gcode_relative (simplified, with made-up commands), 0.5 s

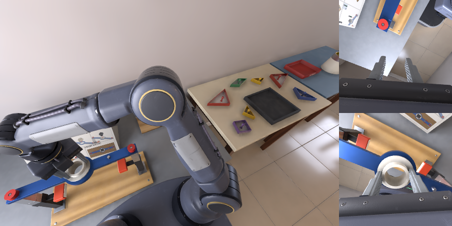R 307 203 278, 0 0 -100, 50 -86 0, 55. L 241 439 372, 0 0 -100, -93 -36 0, 41. Base. Camera 41 -29 759, 57 -25 -78, -41 -91 0

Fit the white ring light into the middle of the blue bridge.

T1 G91 G1 X-0.6 Y-0.3 Z-3.9 A0.0 B0.0 C0.0 S45.2
